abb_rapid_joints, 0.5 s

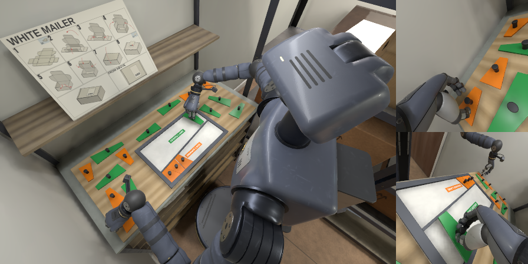R joints 36 64 -55 87 108 -66 -84, 445 -330 60, 0 0 -100, 0 100 0, 7, tips 15 35 124, 23 58 125, 6 56 126, -10 43 56, -22 41 51. L joints 10 27 -20 109 -5 -93 66, 497 302 58, 0 0 -100, -71 -71 0, 36, tips 15 -22 124, 24 -72 126, 6 -72 125, -10 -40 66, -22 -39 59. Torso joints 827. Base. Camera 164 291 889, 21 -52 -83, -92 -39 1
T_ROB_R: MoveAbsJ [36.1,64.1,-54.9,87.5,107.7,-65.8,-84.4], vmax, fine, tool0;
T_ROB_R: g_MoveTo 6.9;
T_ROB_R: Set_thumb [15.3,35.2,124.0];
T_ROB_R: Set_index [23.4,58.3,125.0];
T_ROB_R: Set_middle [5.6,55.9,125.6];
T_ROB_R: Set_ring [-10.0,43.1,55.9];
T_ROB_R: Set_little [-21.7,41.4,50.8];
T_ROB_L: MoveAbsJ [10.0,27.0,-20.1,109.0,-4.9,-93.4,65.7], vmax, fine, tool0;
T_ROB_L: g_MoveTo 35.5;
T_ROB_L: Set_thumb [14.7,-21.6,124.2];
T_ROB_L: Set_index [23.8,-72.5,125.6];
T_ROB_L: Set_middle [5.8,-71.7,125.2];
T_ROB_L: Set_ring [-9.9,-40.2,65.9];
T_ROB_L: Set_little [-21.6,-39.4,59.3];
Set_torso [827.4];
Set_base [0.0,0.0,0.0];

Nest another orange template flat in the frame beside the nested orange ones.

T_ROB_R: MoveAbsJ [36.2,63.1,-54.9,86.2,107.5,-66.9,-87.6], vmax, fine, tool0;
T_ROB_R: g_MoveTo 0.0;
T_ROB_R: Set_thumb [14.5,43.6,121.7];
T_ROB_R: Set_index [23.0,54.4,123.9];
T_ROB_R: Set_middle [5.6,51.6,123.5];
T_ROB_R: Set_ring [-10.1,43.4,55.7];
T_ROB_R: Set_little [-21.3,41.4,50.8];
T_ROB_L: MoveAbsJ [9.5,26.7,-20.3,107.9,-5.4,-92.0,66.1], vmax, fine, tool0;
T_ROB_L: g_MoveTo 26.0;
T_ROB_L: Set_thumb [14.7,-26.6,124.2];
T_ROB_L: Set_index [23.8,-66.5,125.6];
T_ROB_L: Set_middle [5.8,-66.7,125.2];
T_ROB_L: Set_ring [-10.0,-40.2,65.8];
T_ROB_L: Set_little [-20.8,-39.4,58.7];
